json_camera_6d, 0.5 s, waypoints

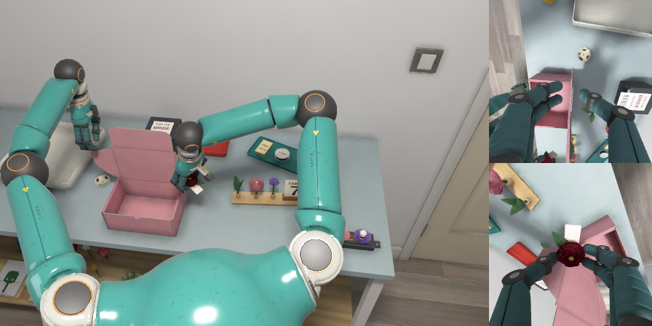R -156 44 1189, -12 46 88, -64 65 -42, 35, tips 0 -26 146, 12 27 147, -12 24 146. L -447 -64 1225, 0 71 71, 12 -70 70, 24, tips 0 21 146, 12 -20 147, -12 -20 147. Base. Camera 1068, 0 -70 -71
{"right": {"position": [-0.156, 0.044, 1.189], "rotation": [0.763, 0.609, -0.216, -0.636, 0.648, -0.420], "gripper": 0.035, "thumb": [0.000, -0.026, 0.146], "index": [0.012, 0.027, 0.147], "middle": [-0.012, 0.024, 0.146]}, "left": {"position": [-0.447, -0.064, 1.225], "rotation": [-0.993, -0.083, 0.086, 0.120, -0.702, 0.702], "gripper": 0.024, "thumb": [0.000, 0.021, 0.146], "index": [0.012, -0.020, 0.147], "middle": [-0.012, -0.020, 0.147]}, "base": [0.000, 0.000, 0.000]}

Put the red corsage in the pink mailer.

{"right": {"position": [-0.266, 0.066, 1.217], "rotation": [0.644, 0.672, -0.366, -0.757, 0.490, -0.433], "gripper": 0.020, "thumb": [0.000, -0.021, 0.144], "index": [0.012, 0.021, 0.146], "middle": [-0.012, 0.022, 0.146]}, "left": {"position": [-0.447, -0.064, 1.225], "rotation": [-0.993, -0.083, 0.086, 0.120, -0.703, 0.701], "gripper": 0.024, "thumb": [0.000, 0.022, 0.146], "index": [0.012, -0.020, 0.147], "middle": [-0.012, -0.020, 0.147]}, "base": [0.000, 0.000, 0.000]}
